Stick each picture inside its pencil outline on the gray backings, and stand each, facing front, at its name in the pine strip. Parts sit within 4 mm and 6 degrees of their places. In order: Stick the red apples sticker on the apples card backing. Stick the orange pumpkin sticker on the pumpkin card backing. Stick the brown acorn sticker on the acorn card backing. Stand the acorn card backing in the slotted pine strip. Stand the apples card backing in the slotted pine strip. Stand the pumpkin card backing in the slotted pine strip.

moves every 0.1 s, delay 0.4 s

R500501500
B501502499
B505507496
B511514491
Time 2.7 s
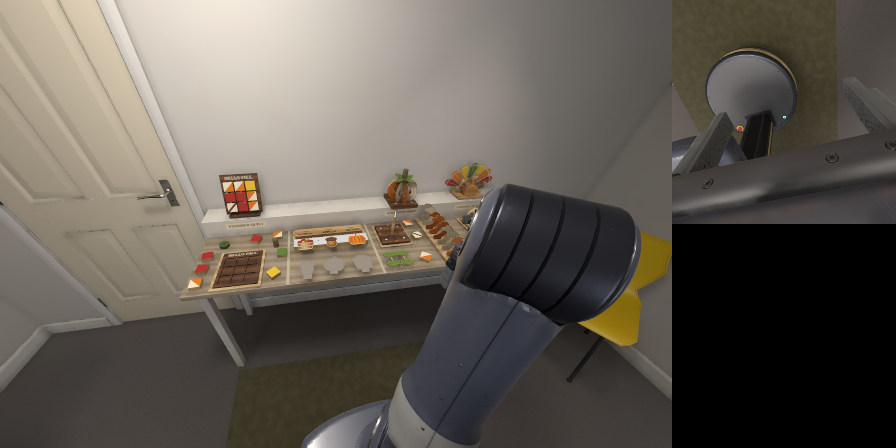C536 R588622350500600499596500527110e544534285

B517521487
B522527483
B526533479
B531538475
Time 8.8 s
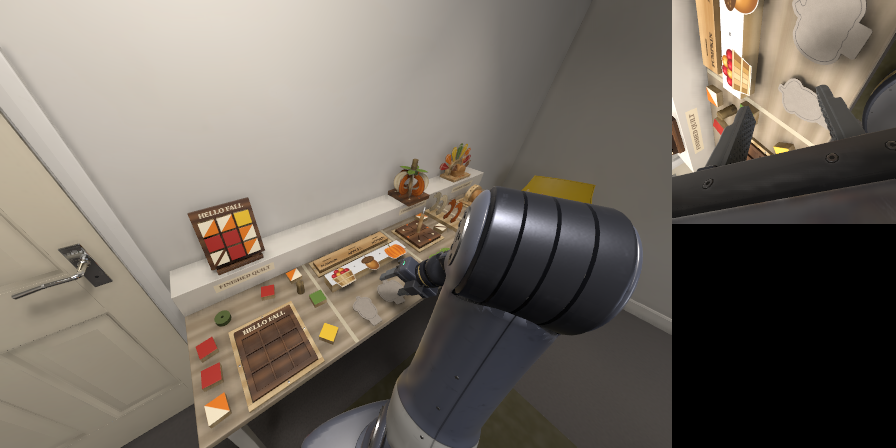C536 R540638358453578541573561469063e540533282

R468511506505514513494
R468511505505514513500
R468511506505513513500
R478509505504510509500
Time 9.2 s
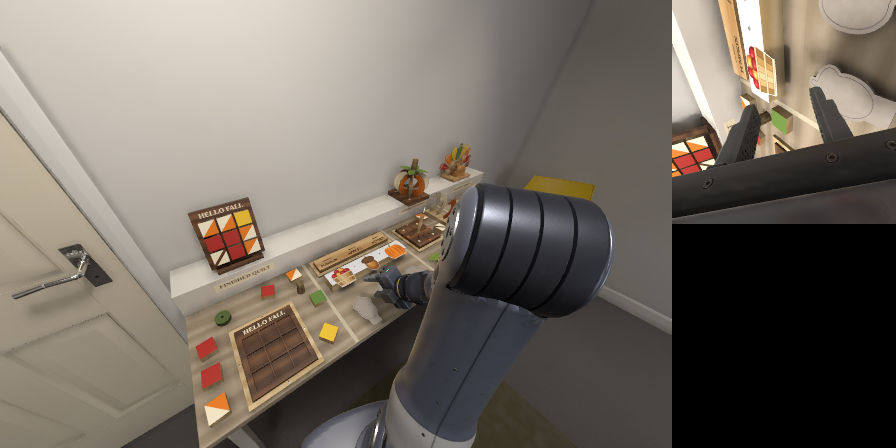C536 R526643361449565557553576461051e540533286

hold
hold
hold
R500501500
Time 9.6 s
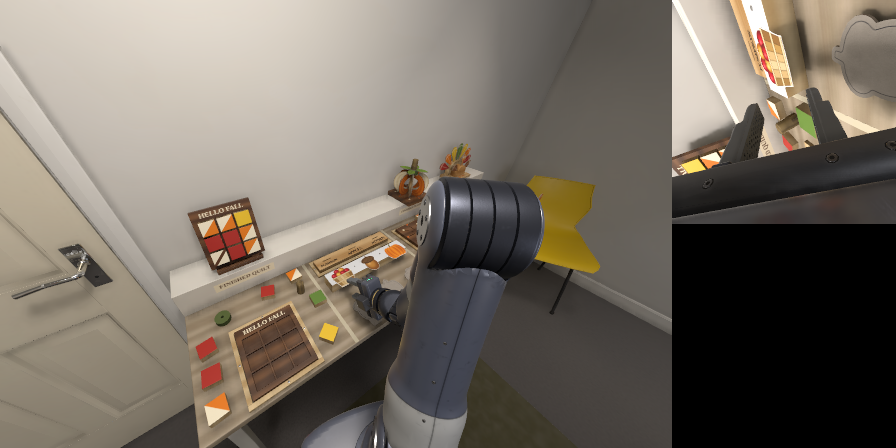C536 R513647363451552570530586458044e538536297

hold
R498502502
R494507510500501501500
R489513519
R486515522
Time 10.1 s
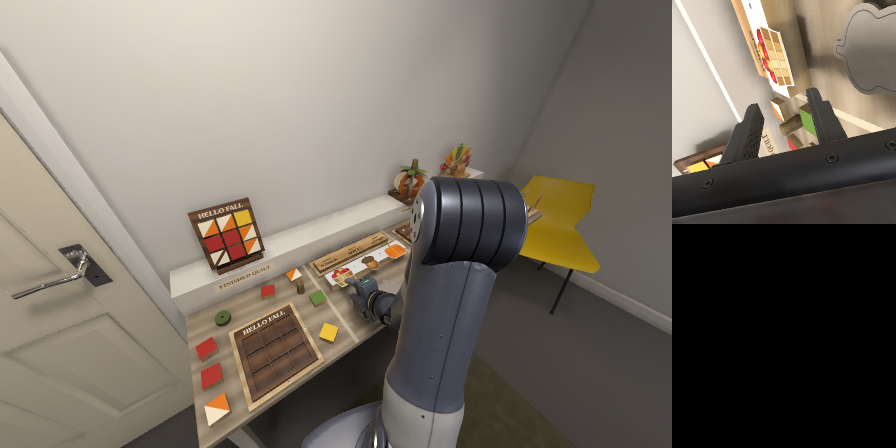C536 R512647363452550572528587459044e537537300

R487514520499500500494
R491510514
R495506508500500500482
R498504504
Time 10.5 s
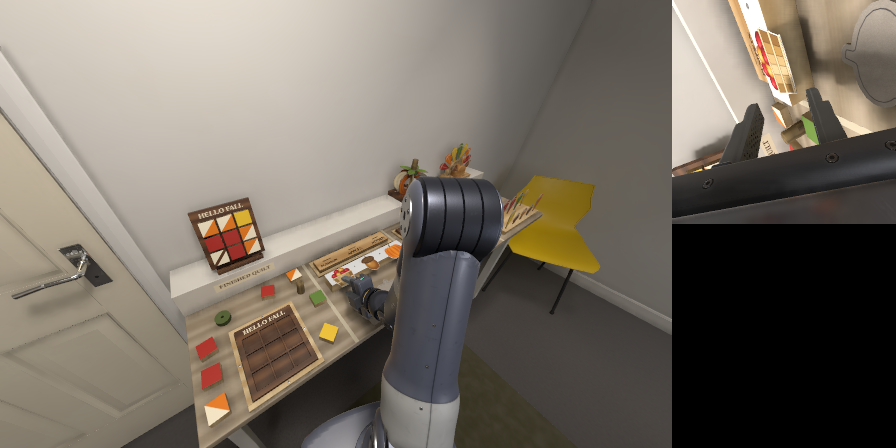C536 R508651369452550572527587458044e535540305

R499503502
hold
hold
R501501499500500500474
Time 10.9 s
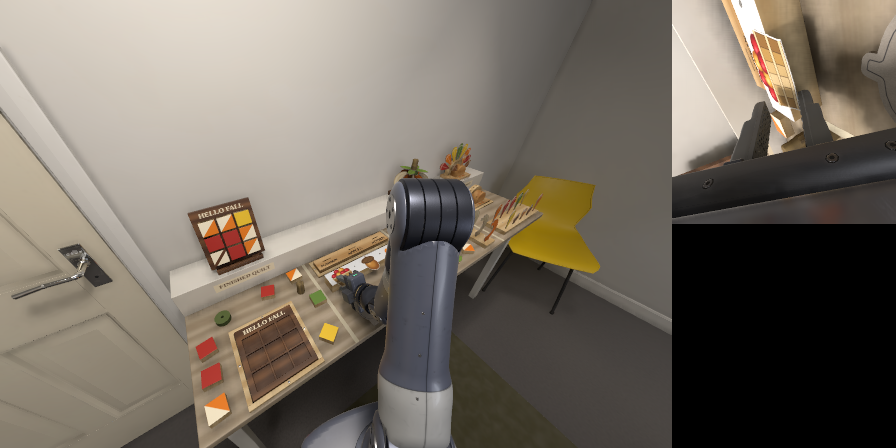C536 R505654374452550572527586458026e533543312

hold
R500501500
hold
R500500500500500502500
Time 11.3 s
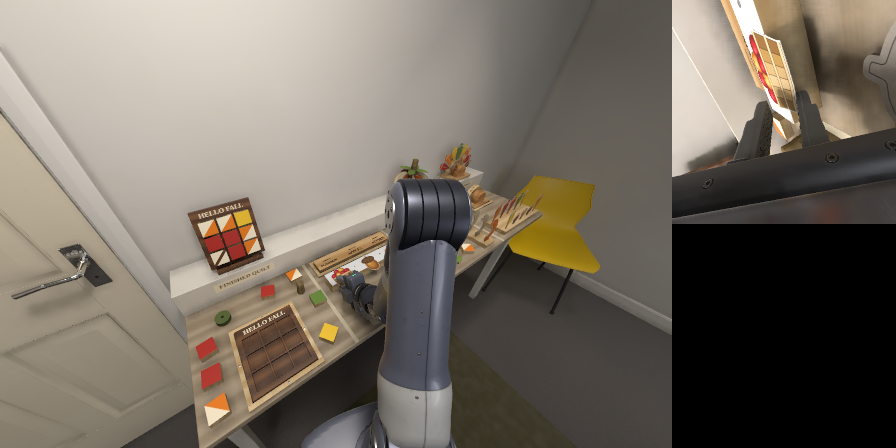C536 R505655375452550572527586458022e532544313

R500499500497500506500
R500499500493500511500
R501497500492500513500
R501496501492500513500
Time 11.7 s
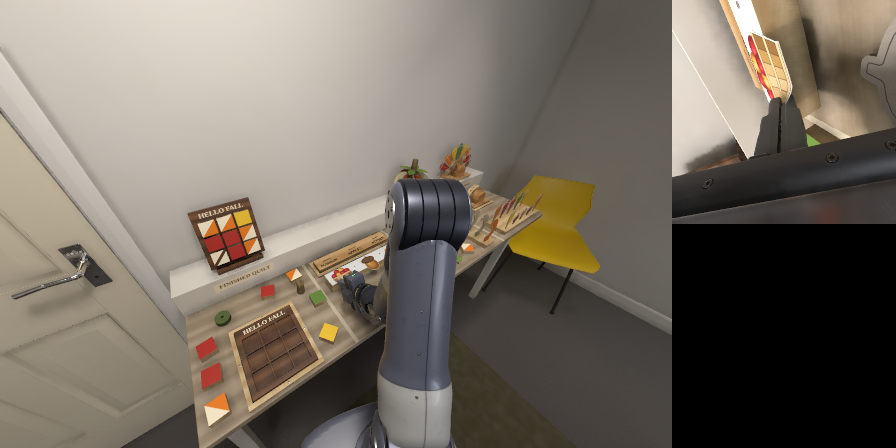C536 R505655375452550572527586457000e532544313

R501492501493500513500
R501487501495500510500
R501477500502501500500
R505468499510501492500
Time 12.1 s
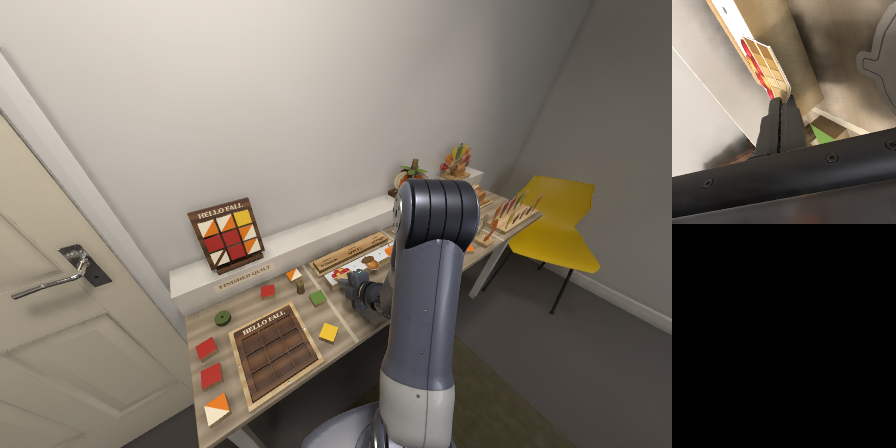C536 R505654375444550566514584448000e535544314

R521473494512500489500
R539492493508500490500
R549498492506500492500
R553500493504500493500
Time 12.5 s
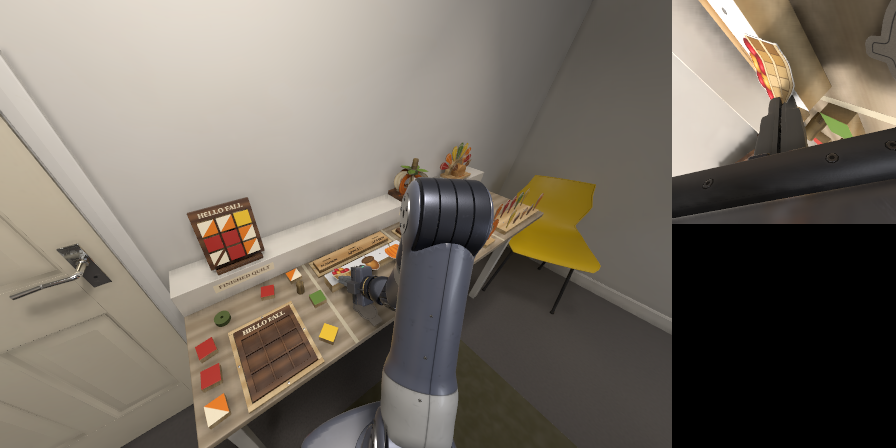C536 R505648375441550564509582444000e537543310

R552500500501500494500
R551500509497501493500
R550499516495501493500
R550498520494500493500
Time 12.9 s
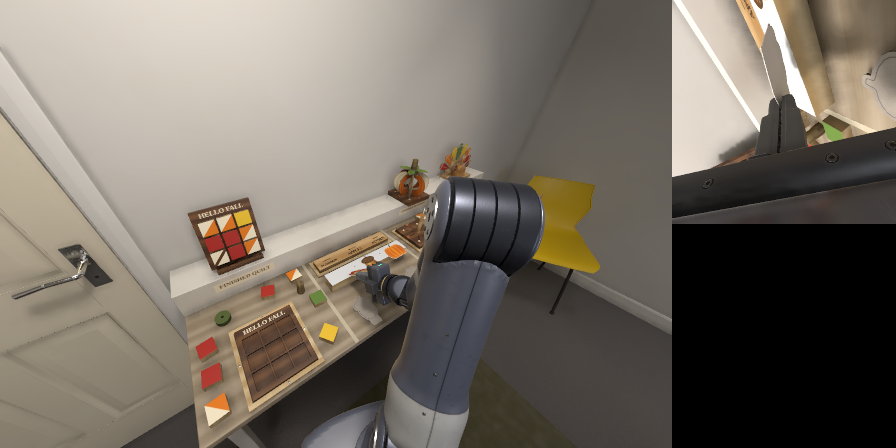C536 R522643372448550569521586454000e541538300

R548499521493500493500
R547499521493500493500
R546500520494500494500
R543504517495500494500
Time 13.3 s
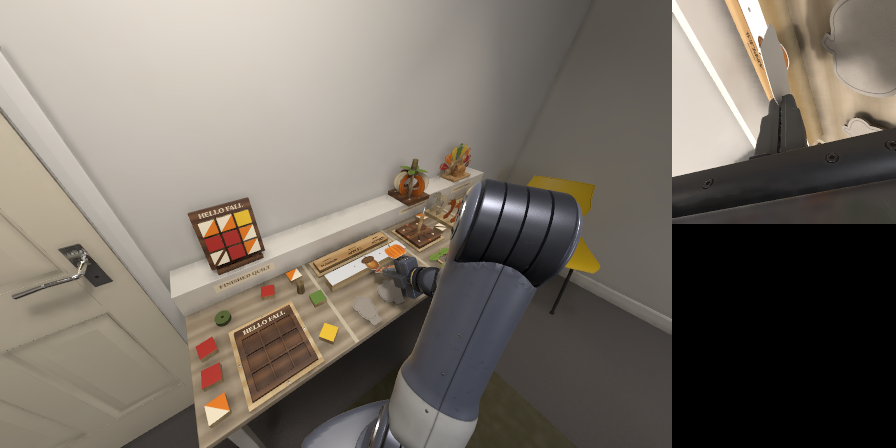C536 R544642377453557567529582450000e549538298

R532517507496500496500
R518527497496500497500
R508526494492501494500
R503519494487501491500
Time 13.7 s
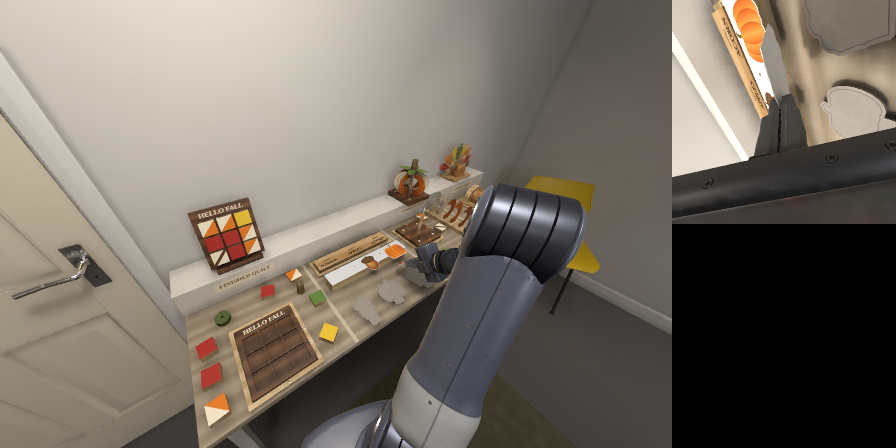C536 R565642386459568561537573443000e555541301

R501513495485500489500
R502510496484500489500
R502508497484500489500
R502507497486500491500
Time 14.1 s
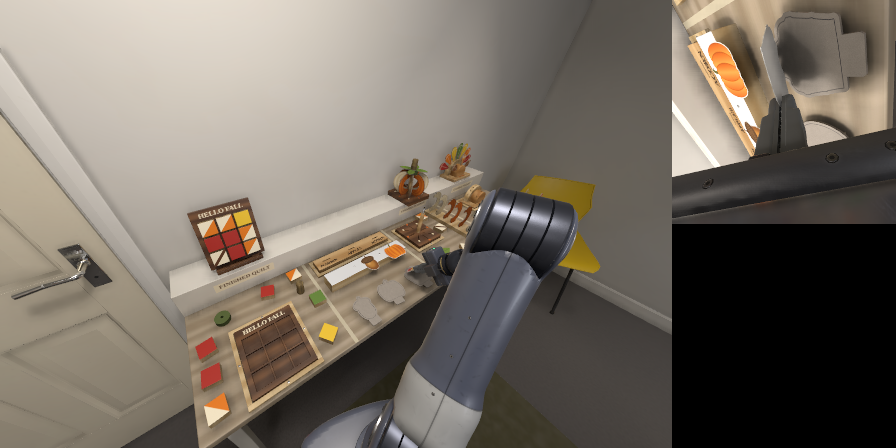C536 R572652386464577553542564435000e560546307

R501504498491500494500
hold
hold
hold
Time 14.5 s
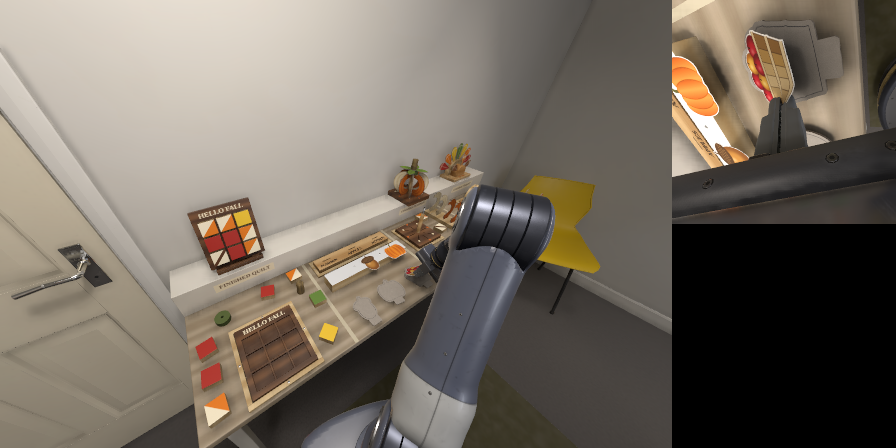C536 R573656384478592533550540423000e556546309

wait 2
R499502499
hold
R499502499
hold
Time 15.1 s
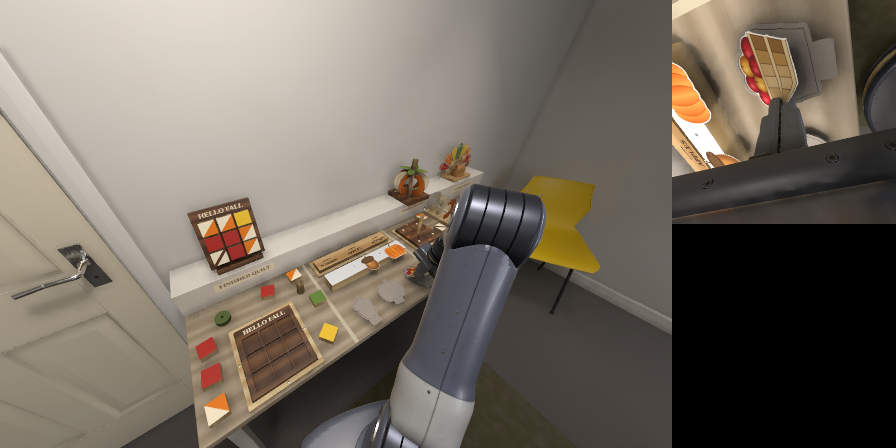C536 R573656384481594528552534421000e555546311

hold
R500501500498499498500
R500502500495499495500
R499504500491499494500
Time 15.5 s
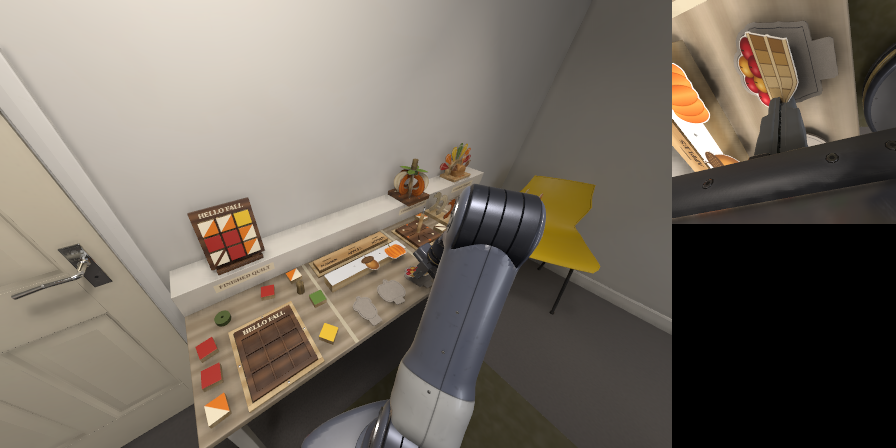C536 R573656384481594528552534421000e555546311

R500506499489500493500
R500507500488500492500
R500507500488500492500
R500506500489500492500
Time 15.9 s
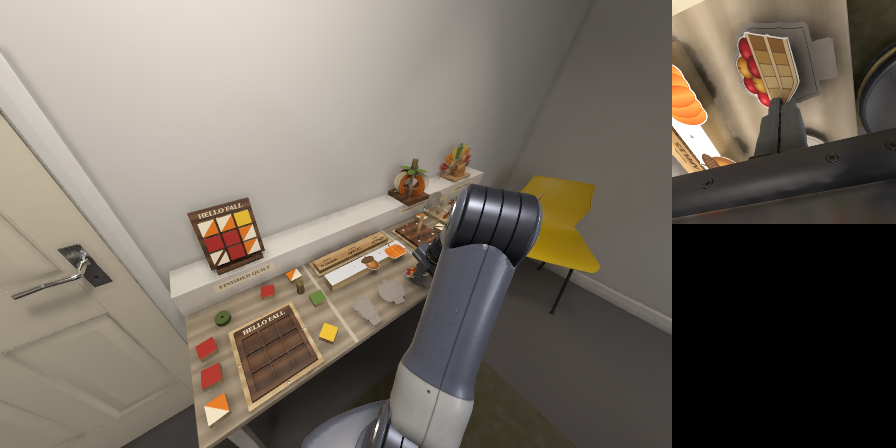C536 R573657384484596525553529421000e554546312

R500505499491500493500
R500504499494500496500
R500503500497500498513
hold
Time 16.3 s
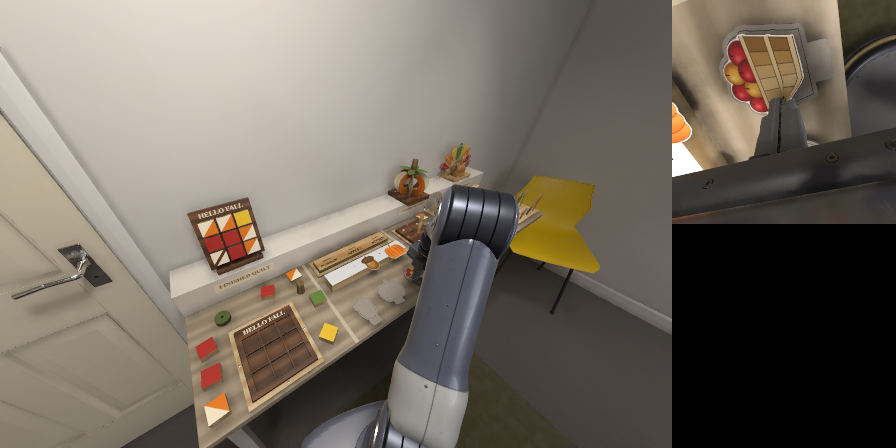C536 R573659384495600508556509418000e552549317

hold
hold
R500502499
R500506499
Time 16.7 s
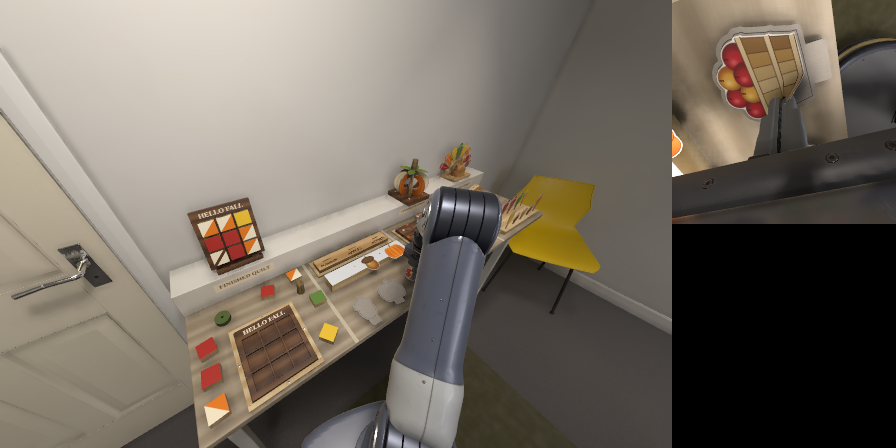C536 R573661384503600498556497417005e550552321

R501509499499500500513
R503507498498500499500
R505506496498500498522
R505503494498500498500
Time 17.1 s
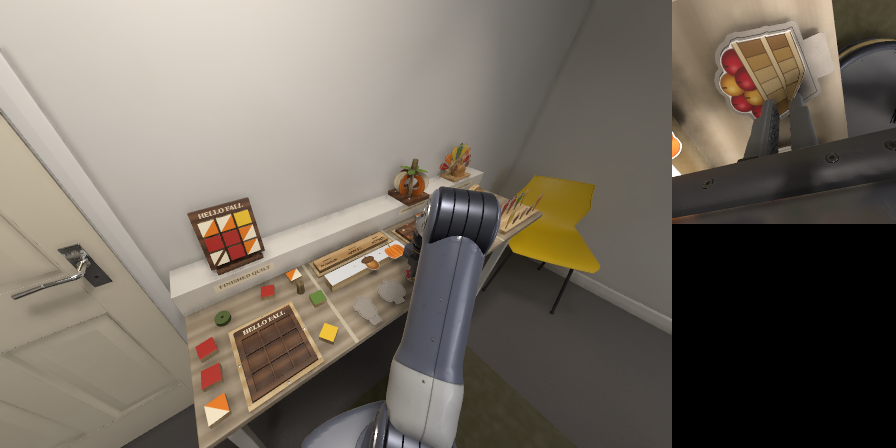C536 R573661384503600498556497417013e550552321

R504503494497500498500
R503503495
hold
hold
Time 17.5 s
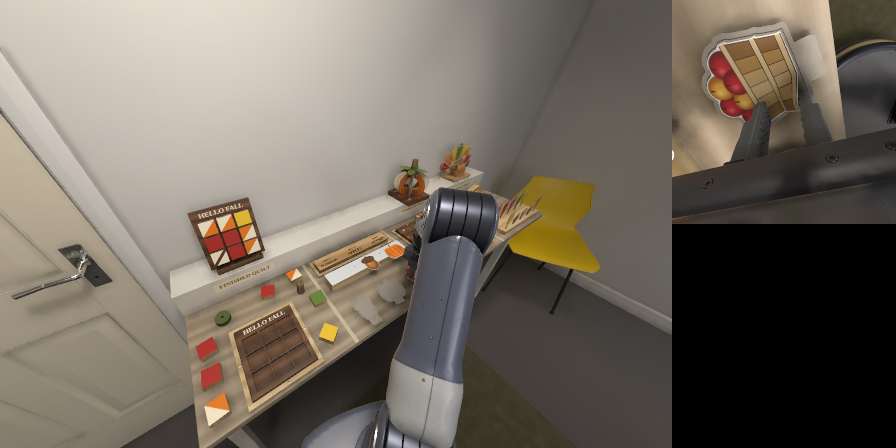C536 R574662383504600496556494417034e551553322

hold
R500500498499500500487
R501497499500499500475
R503498507503494503500
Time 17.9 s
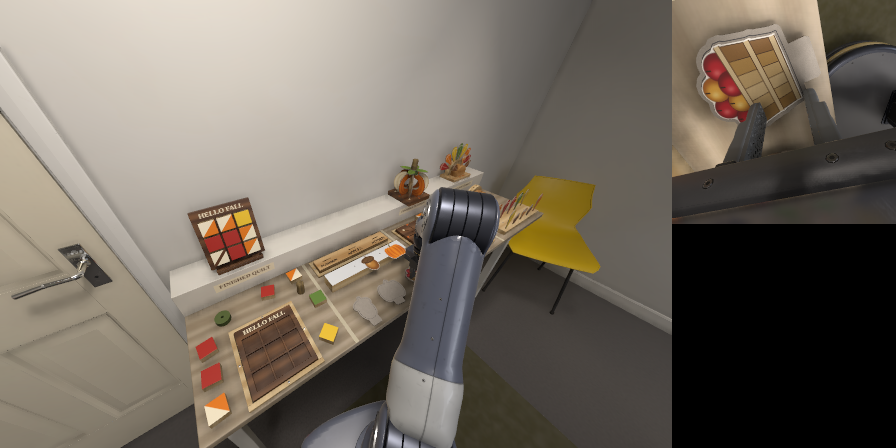C536 R575662382505600494556492418039e551553322

R505502513506489506500
R504507510505491505500
R501508503502497503500
R499506500500500500500
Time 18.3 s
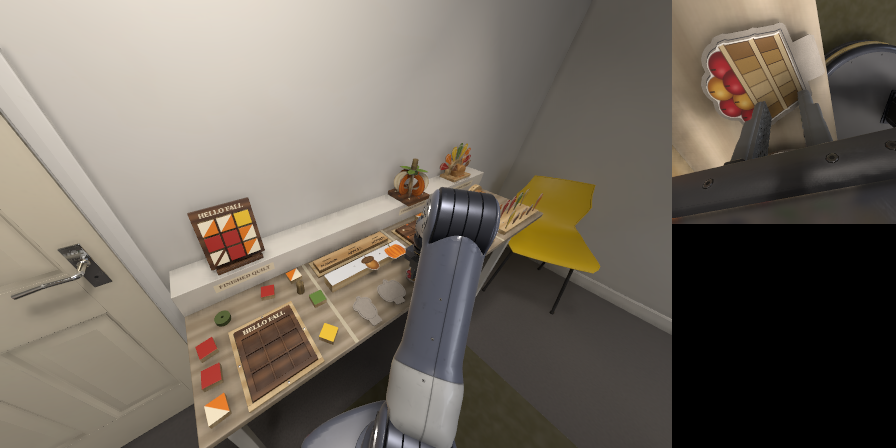C536 R575662382505600494557492418025e551552322

R499504499497500498506
R499493500
R498481501501500501510
R496480503507501505500
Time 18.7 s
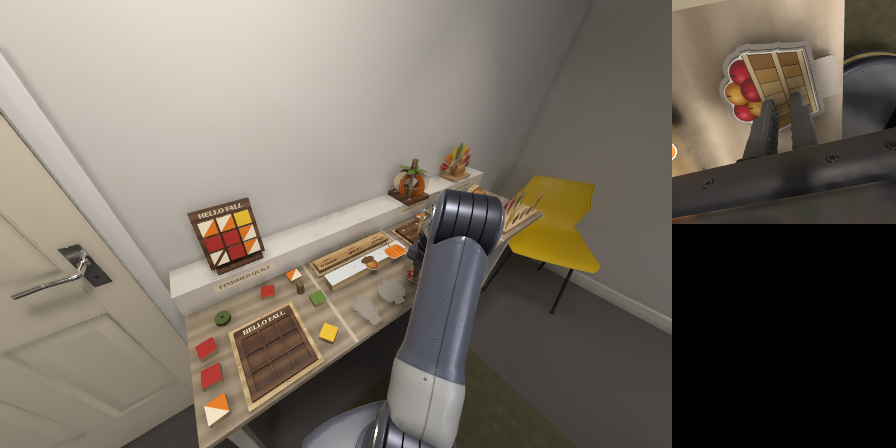C536 R577663386499600500566501425015e553554323

R493487505511502508503
R492494508513502510500
R491496509514502511500
R491497509515502511500
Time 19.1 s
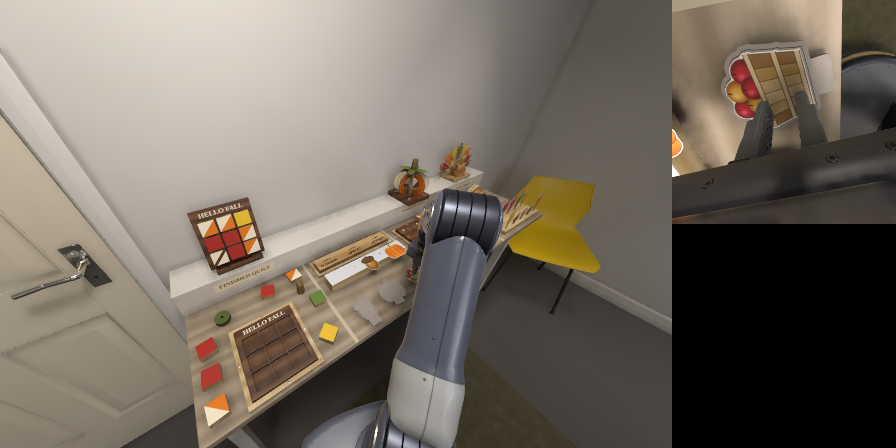C536 R576659386500600499566499425025e552553321

R492497508515502510505
R492497508515502510500
R492498508514502511503
R491498508514502511500
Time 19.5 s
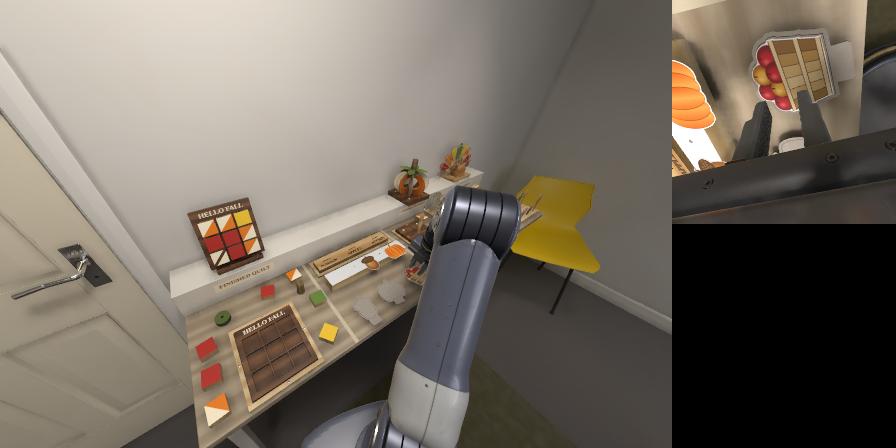C536 R573655389486598517562522425028e553549316

R491497509514502510500
R491497508514502510500
R492498508514502511505
R492497509514502511500
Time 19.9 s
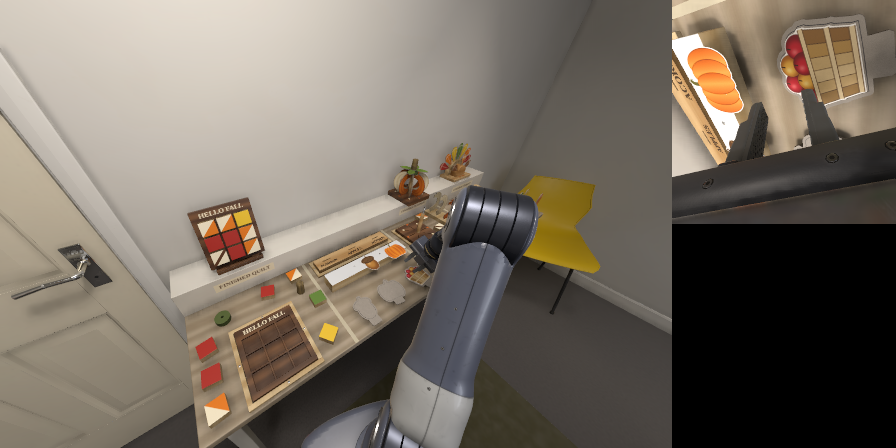C536 R569653393472588538554547430036e556548313

R492497509514502510503
R491497508514502510500
R492498507513502510500
R495499505509501506500
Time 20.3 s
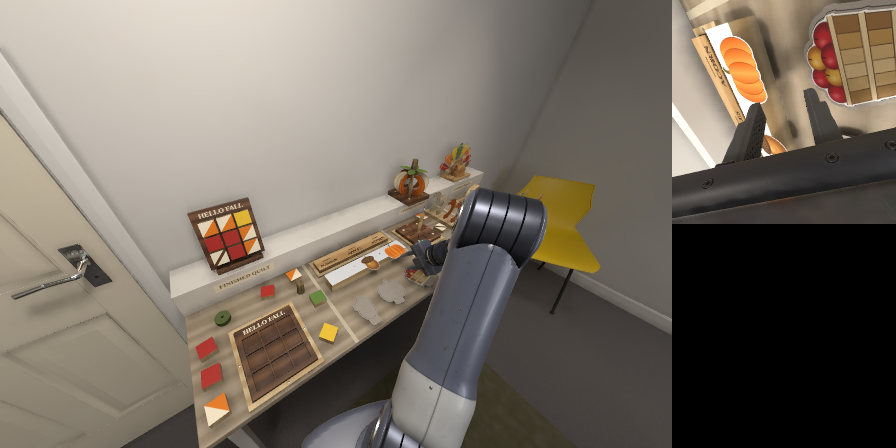C536 R565652397461573556543568441041e559549313

hold
hold
R500500499
hold
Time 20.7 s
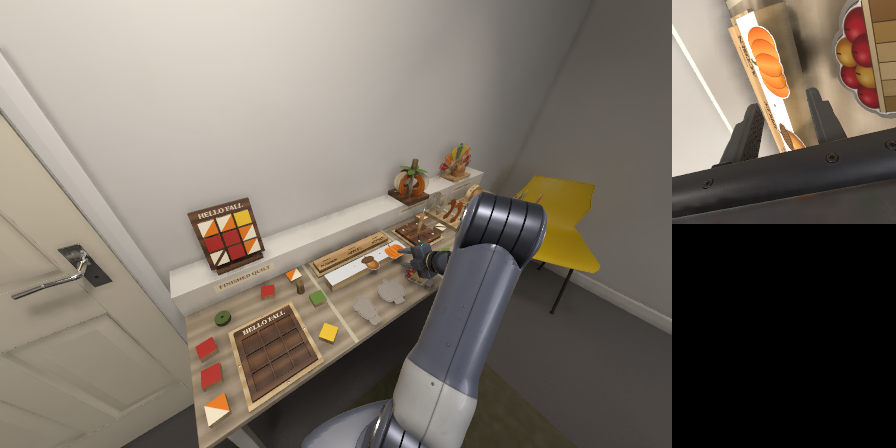C536 R562651401453554570530584455044e563553316

hold
hold
R500500500
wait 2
R500501499
hold
R498503503500500501500
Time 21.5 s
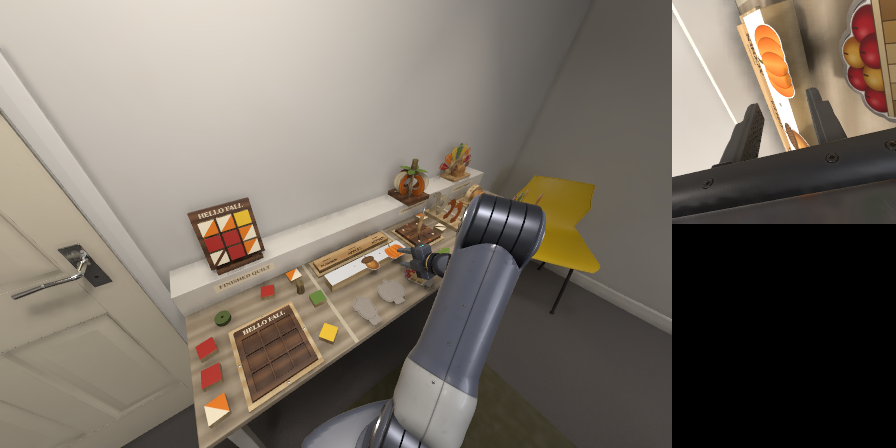C536 R562650401452551572528586458044e563553317

R494506508
R492508512501500501500
R491509512
R492508511501501500494
R494506508500501500500
R496504505500500500486
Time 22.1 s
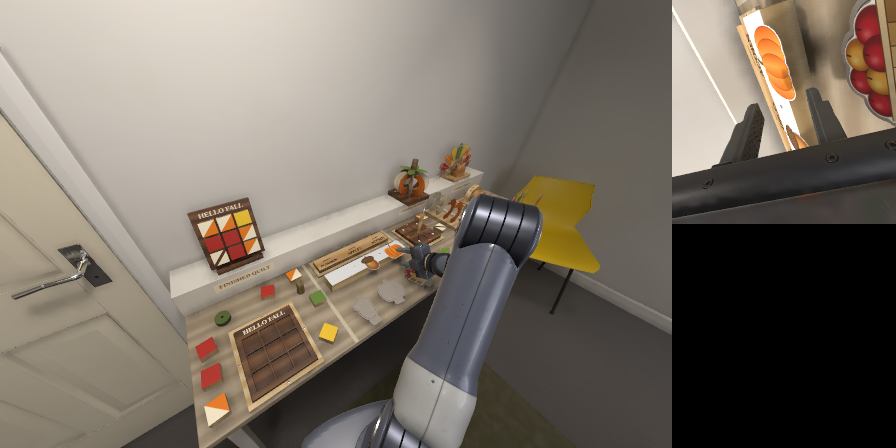C536 R561651403452551572527586457044e563554318

R498504503
hold
R499501500
R499500500500500500474
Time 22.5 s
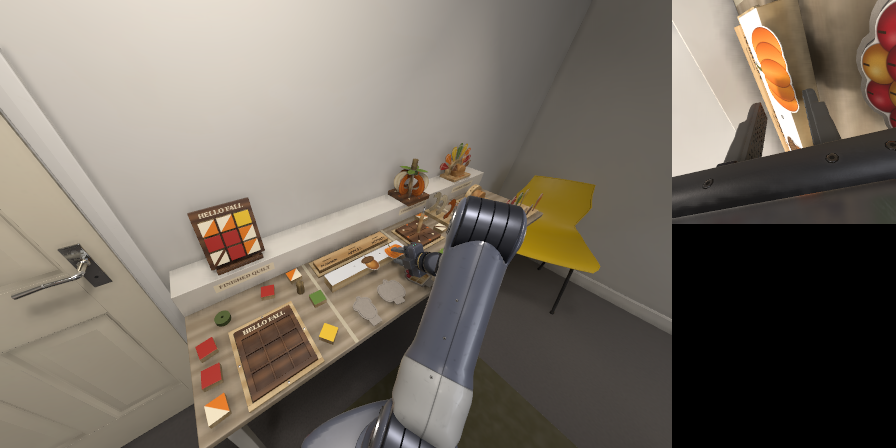C536 R557654408452550572527587458038e562557322

hold
hold
hold
R500500499500500501500
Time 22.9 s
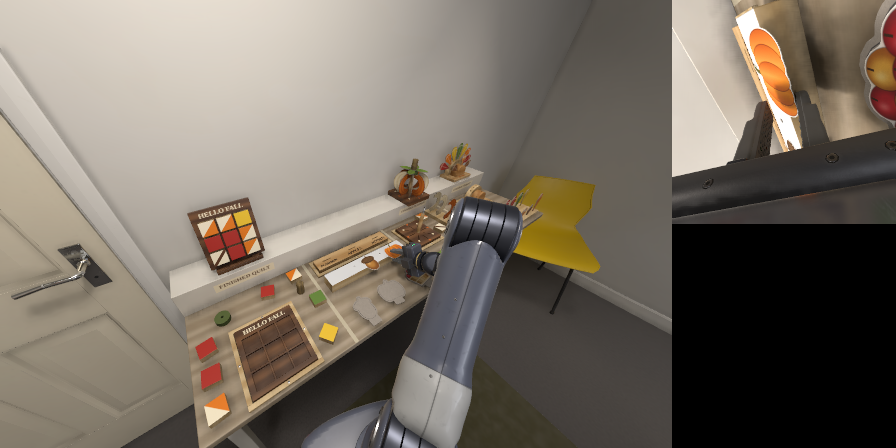C536 R557655409452550572527587458026e562558323

R500500499497500505500
R501499499493500510500
R501497500492500513500
R501496500492500513500
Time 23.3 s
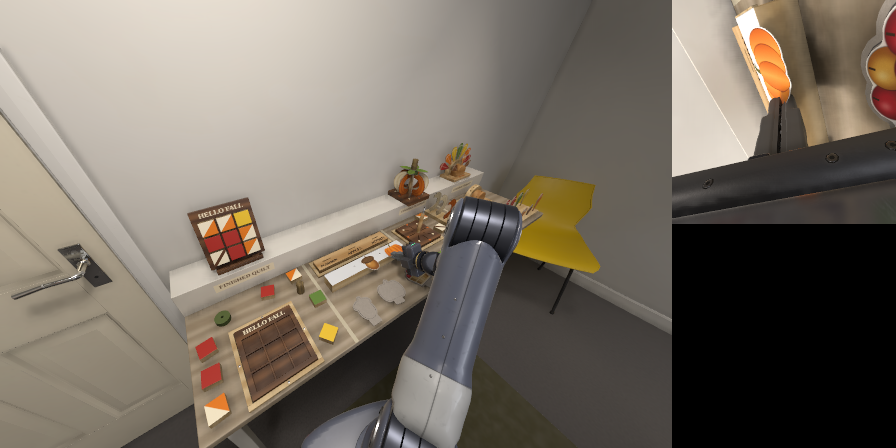C536 R557655409452550572527587458000e562558323

R501492500492500513500
R501487500494500511500
R500478499501500502500
R500469495509500492500
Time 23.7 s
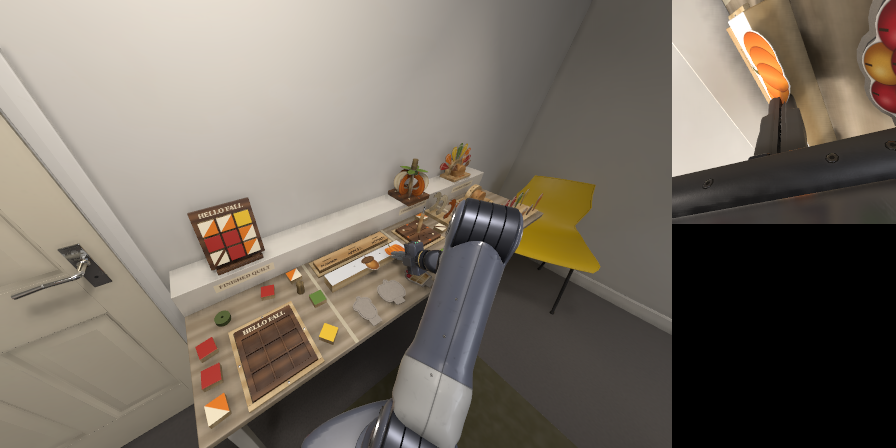C536 R557655409446549568516585450000e564559324

R501471479512500488500
R500491465508501489500
R499496455506501490500
R494498452502501491500
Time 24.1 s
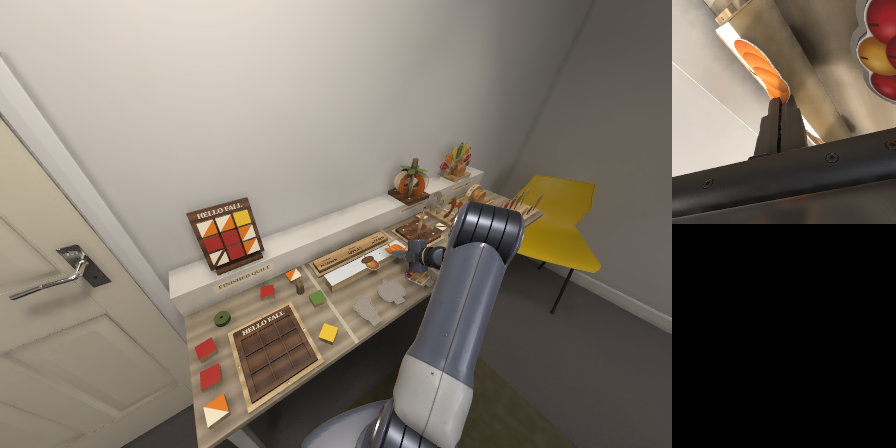C537 R557652409439549562506581442001e564560323

R484498456496503490500
R473498460492505489500
R467500464489506489500
R468503467489507491500
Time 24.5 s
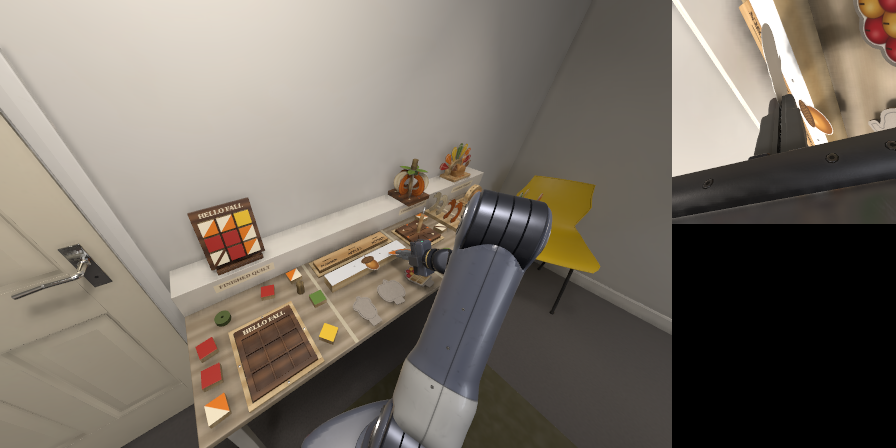C536 R557644396448550570519586453000e560548311

R481514475492505494500
R495526483495502496500
R502528489491500496500
R502521493485500494500
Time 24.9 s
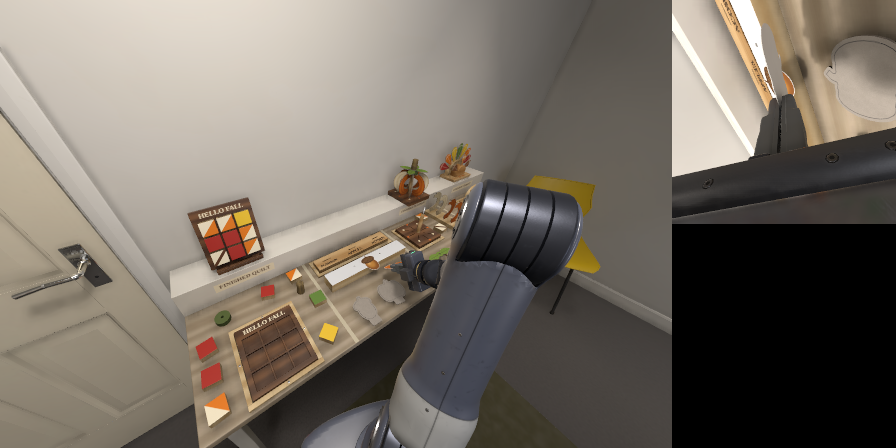C536 R547642379462563567529577443000e547537296

R502514495483500492500
R502510497483500491500
R502509497483500492500
R502508497483500492500
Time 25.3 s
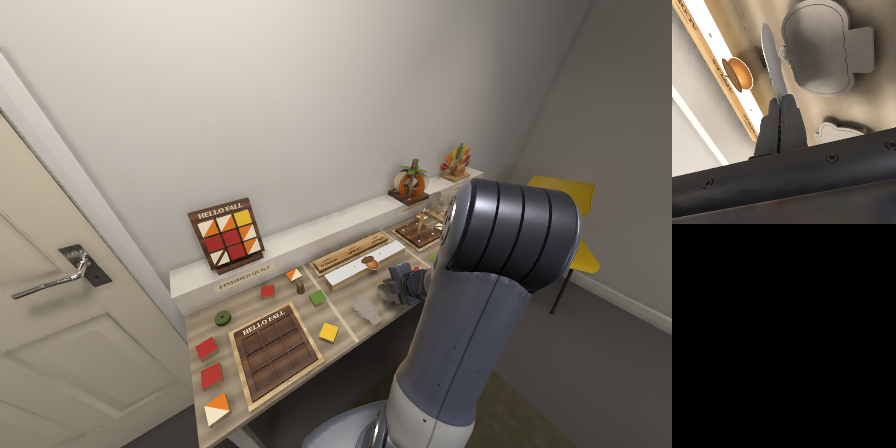C536 R543651370470574560532567433000e543536294

R502505498489500495500
hold
hold
hold
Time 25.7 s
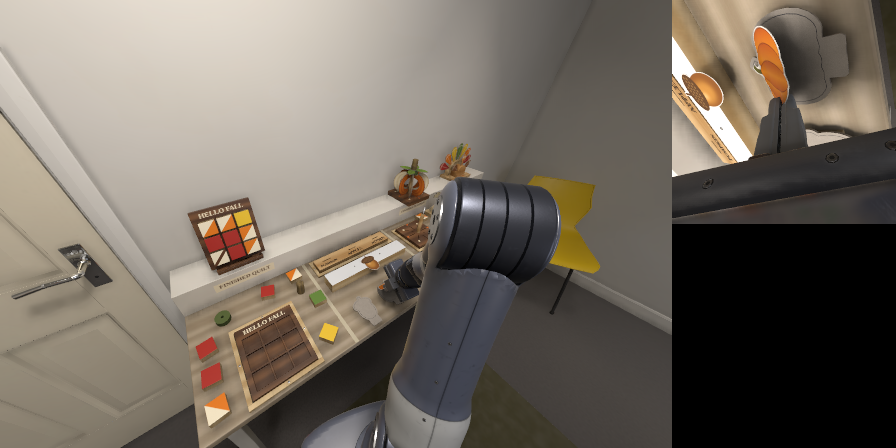C536 R544655369480590540539544419000e540536296

R500503499497501498500
R500504499493501496500
R500505499490500495500
R501506499488500494500
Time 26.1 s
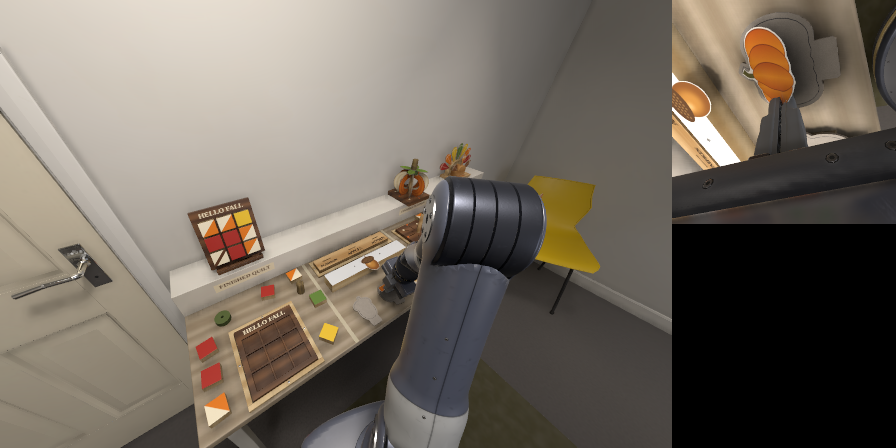C536 R544656368484594531541535416000e540537298

R501507499487500494500
R500508499487500494500
R500507500488500494500
R500505500490500495500
